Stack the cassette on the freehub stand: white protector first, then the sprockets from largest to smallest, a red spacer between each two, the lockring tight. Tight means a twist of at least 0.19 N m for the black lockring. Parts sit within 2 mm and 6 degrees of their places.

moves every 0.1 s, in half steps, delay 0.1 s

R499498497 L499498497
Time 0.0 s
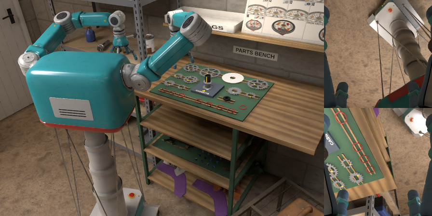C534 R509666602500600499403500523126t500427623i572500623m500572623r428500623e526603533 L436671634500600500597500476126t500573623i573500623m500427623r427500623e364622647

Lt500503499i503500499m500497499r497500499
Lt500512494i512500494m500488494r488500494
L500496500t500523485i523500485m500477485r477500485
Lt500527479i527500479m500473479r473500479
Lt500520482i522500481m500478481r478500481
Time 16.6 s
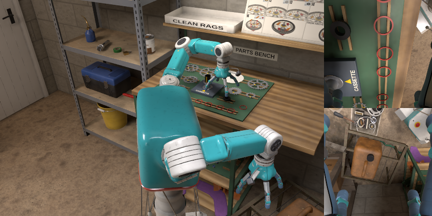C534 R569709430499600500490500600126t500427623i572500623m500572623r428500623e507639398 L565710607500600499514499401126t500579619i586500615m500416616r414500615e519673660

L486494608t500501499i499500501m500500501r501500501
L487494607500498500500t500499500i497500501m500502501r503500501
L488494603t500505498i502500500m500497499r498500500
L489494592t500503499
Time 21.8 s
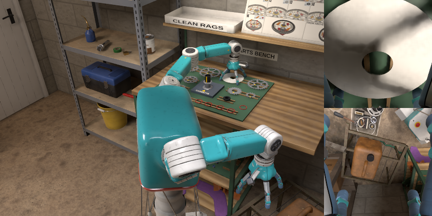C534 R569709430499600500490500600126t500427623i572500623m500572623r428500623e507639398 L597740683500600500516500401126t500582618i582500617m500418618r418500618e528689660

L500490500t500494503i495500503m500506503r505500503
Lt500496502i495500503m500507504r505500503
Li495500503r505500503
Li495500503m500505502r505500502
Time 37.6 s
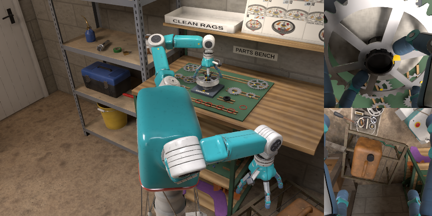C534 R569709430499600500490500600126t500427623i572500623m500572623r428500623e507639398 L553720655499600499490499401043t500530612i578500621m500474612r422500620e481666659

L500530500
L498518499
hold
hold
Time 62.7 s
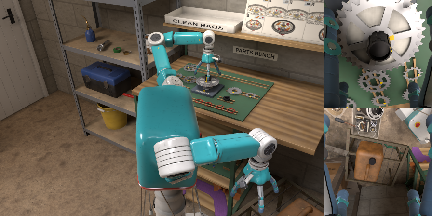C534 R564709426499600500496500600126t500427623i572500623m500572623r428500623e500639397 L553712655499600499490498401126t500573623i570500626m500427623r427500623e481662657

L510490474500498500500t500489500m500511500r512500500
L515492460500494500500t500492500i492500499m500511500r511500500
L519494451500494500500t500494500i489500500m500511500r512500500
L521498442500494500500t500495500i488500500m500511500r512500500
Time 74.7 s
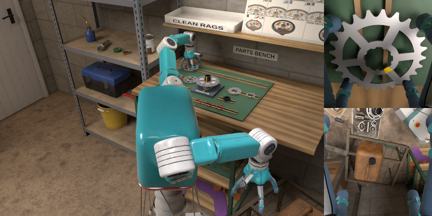C534 R564709426499600500496500600126t500427623i572500623m500572623r428500623e500639397 L532735727504600505516504401107t500561624i560500623m500441623r440500623e495673663

L495460436511488487500i495500501
L515456418503478490500
L528456409495470496500
L534456406491468496500
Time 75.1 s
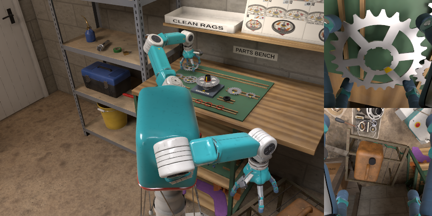C534 R564709426499600500496500600126t500427623i572500623m500572623r428500623e500639397 L533727712511599513527510404107t500561624i560500623m500441623r440500623e476665657

L534456406491468496500
L534456406491468496500e482488487
L535458408493466497500
L535460408493466497500
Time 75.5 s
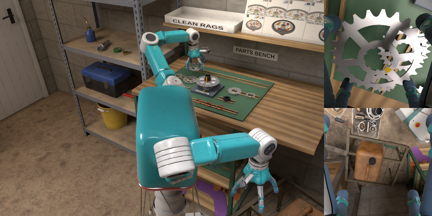C534 R564709426499600500496500600126t500427623i572500623m500572623r428500623e500639397 L540718692511599509550503413107t500561624i560500623m500441623r440500623e471660653

L533466412491468496500
L531472417491468496500
L529482421491466496500
L527492424492464498500
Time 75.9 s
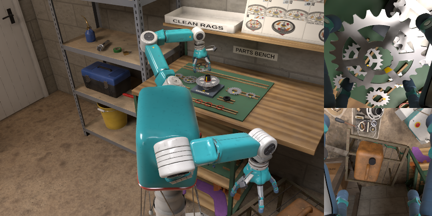C534 R564709426499600500496500600126t500427623i572500623m500572623r428500623e500639397 L547711673511599507569497428107t500561624i560500623m500441623r440500623e471658651

L527496426492462498500e516502508
L527500431493464497500
L521508446493474497500
L513514464494484499500
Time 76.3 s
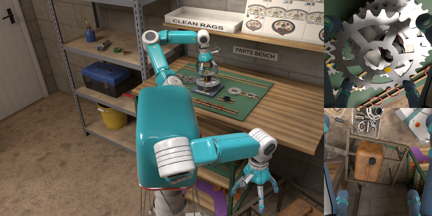C534 R564709426499600500496500600126t500427623i572500623m500572623r428500623e500639397 L553711657512599504585492449107t500561624i560500623m500441623r440500623e474658652

L506512483
L500506496
hold
hold
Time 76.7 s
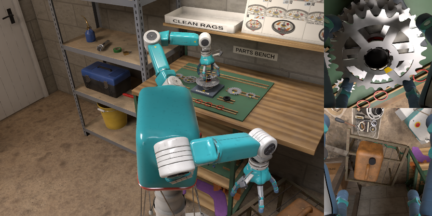C534 R564709426499600500496500600126t500427623i572500623m500572623r428500623e500639397 L554714654512599503588491453107t500561624i560500623m500441623r440500623e475658653

hold
L495500502500500496500
L491504500499502493500
L491504500500502496500
L496504500
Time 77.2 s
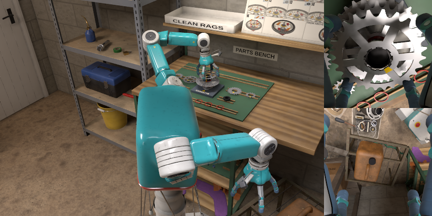C534 R564709426499600500496500600126t500427623i572500623m500572623r428500623e500639397 L553715654514599502587489452107t500561624i560500623m500441623r440500623e473657652

hold
L500502500
hold
L502500501
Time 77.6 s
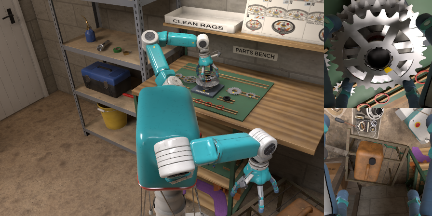C534 R564709426499600500496500600126t500427623i572500623m500572623r428500623e500639397 L553716654515599503587488452107t500561624i560500623m500441623r440500623e473657651

L504498502499500502500
L502498501499500506500
L502498501497500510500
L502500501497500512500
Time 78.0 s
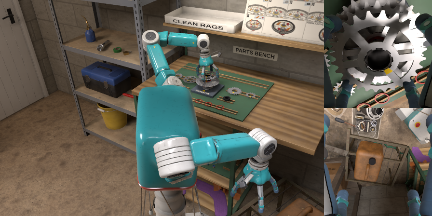C534 R564709426499600500496500600126t500427623i572500623m500572623r428500623e500639397 L553716654513599502587490452106t500561624i559500623m500441623r440500623e474657652

L500500500497500512500
L498500499497500510500
hold
hold
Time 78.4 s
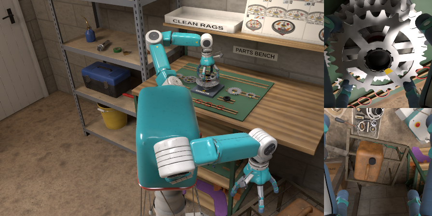C534 R564709426499600500496500600126t500427623i572500623m500572623r428500623e500639397 L553716654504600500588496452106t500561624i559500623m500441624r441500623e478659654

hold
L498498499
L496498498
hold
L498498499
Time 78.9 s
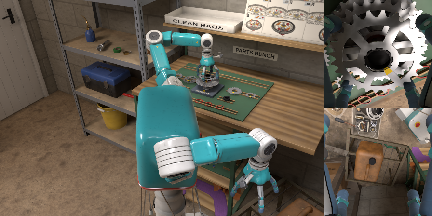C534 R564709426499600500496500600126t500427623i572500623m500572623r428500623e500639397 L553717654504600500588497452106t500561624i559500623m500442624r441500623e478658654

L500498500
L502498501
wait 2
L497498501
hold
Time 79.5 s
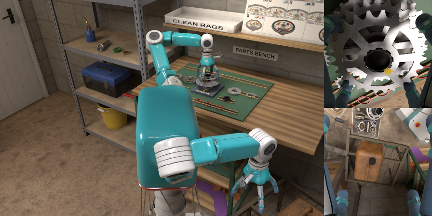C534 R564709426499600500496500600126t500427623i572500623m500572623r428500623e500639397 L553717654504600500588497452106t500561624i559500623m500442624r441500623e479659655

Li497501500m499502500r505501501
L498498499
L500498500
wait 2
L500506500
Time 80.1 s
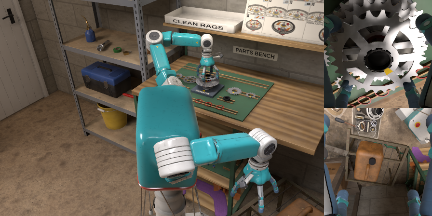C534 R564709426499600500496500600126t500427623i572500623m500572623r428500623e500639397 L553717654504600500588497452106t500561624i559500623m500442623r441500623e479659654

L500514500
L500518500
L500514500
L500508500
